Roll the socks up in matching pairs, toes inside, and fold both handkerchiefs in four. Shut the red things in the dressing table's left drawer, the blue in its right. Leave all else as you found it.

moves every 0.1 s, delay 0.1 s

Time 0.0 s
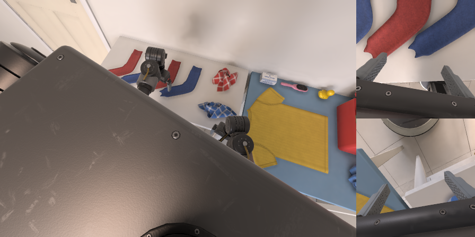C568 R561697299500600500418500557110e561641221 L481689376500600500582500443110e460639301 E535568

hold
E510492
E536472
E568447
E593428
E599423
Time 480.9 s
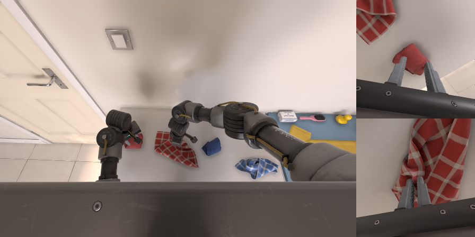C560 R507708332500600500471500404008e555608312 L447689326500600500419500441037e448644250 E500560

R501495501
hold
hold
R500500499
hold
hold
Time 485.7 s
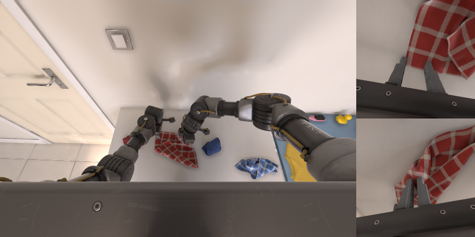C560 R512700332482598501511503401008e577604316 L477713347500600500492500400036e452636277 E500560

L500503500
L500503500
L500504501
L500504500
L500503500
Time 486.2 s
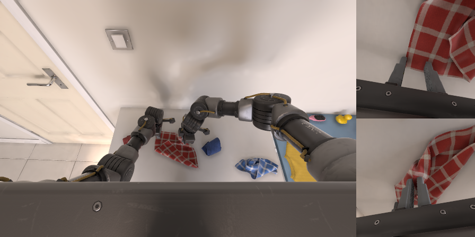C560 R512700332482598501511503401008e577604316 L477715348500600500492500400036e453635278 E500560

L500503500
L500500500
hold
hold
hold
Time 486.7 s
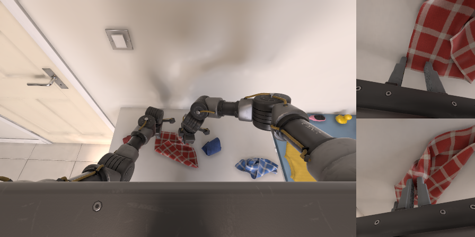C560 R512700332482598501511503401008e577604316 L477716348500600500492500400036e453635278 E500560

L500500499
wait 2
L500501500
L500502500
L500503500
L500503500500500500496
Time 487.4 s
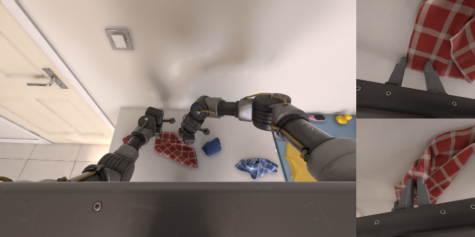C560 R512700332482598501511503401008e577604316 L477716348500600500492500400036e453635279 E500560

hold
L500503500500500500495
hold
L500503499500500500495
hold
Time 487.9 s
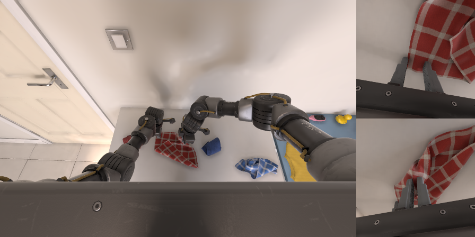C560 R512700332482598501511503401008e577604316 L477716348500600500492500400027e453635279 E500560

L499502499500500500497
hold
L500503499500500499497
hold
L500503499500500500497
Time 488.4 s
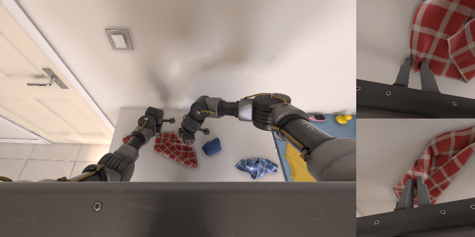C560 R512700332482598501511503401008e577604316 L477716348500600500492500400021e453635278 E500560

hold
L500503500500500500496
hold
L500503500500500500493
L499503500500500500493
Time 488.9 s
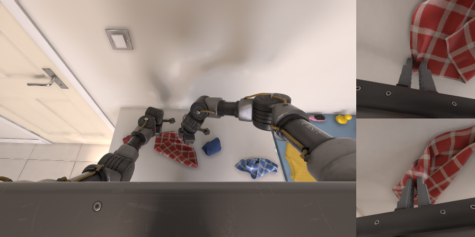C560 R512700332482598501511503401008e577604316 L477716348500600500492500400008e453635279 E500560

L499502500500500500495
hold
L500503500
hold
hold
